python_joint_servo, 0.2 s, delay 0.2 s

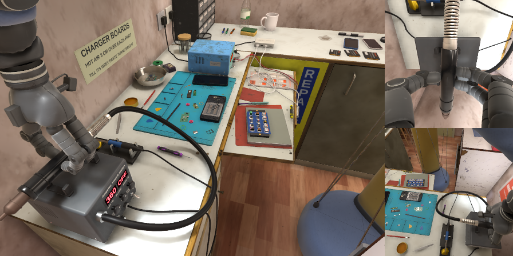R joints 93 0 -137 24 -61 44 -13, 1109 -145 1031, 6 7 -100, -77 64 0, 26, tips 0 -26 159, 15 21 159, -15 22 160. Torso joints 852. Base. Camera 943 229 1382, -21 -72 -66, -95 31 -4
arm.servo_j([1.615, 0.003, -2.391, 0.425, -1.069, 0.774, -0.233])
arm.gripper.move(0.026)
arm.move_thumb(0.000, -0.026, 0.159)
arm.move_index(0.015, 0.021, 0.159)
arm.move_middle(-0.015, 0.022, 0.160)
torso.move(0.852)
base.move(0.000, 0.000, 0.000)

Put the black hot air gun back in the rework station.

arm.servo_j([1.604, -0.003, -2.399, 0.410, -1.062, 0.776, -0.227])
arm.gripper.move(0.011)
arm.move_thumb(0.000, -0.014, 0.153)
arm.move_index(0.015, 0.009, 0.152)
arm.move_middle(-0.015, 0.012, 0.156)
base.move(0.000, 0.000, 0.001)
